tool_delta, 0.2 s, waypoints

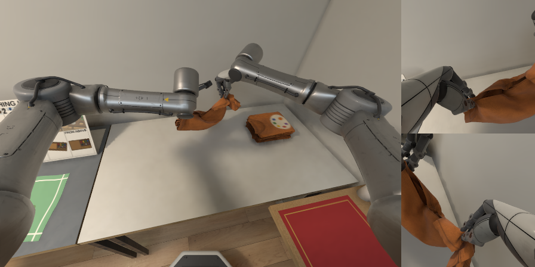R 116 418 666, 14 98 11, -71 2 71, 0, tips 17 41 135, 26 55 136, 7 57 136, -11 52 130. L -75 432 539, 9 99 7, 59 0 -81, 0, tips 17 -40 135, 25 -55 136, 7 -57 136, -11 -52 131. Base. Head 0 46. Camera 641, 0 72 69, 100 0 0

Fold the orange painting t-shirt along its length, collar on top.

R498500502500500500500t502520492i496489496m499494497r500500500 L502500501500499500500t502482493i497510496m500506497r500500500 B493501513
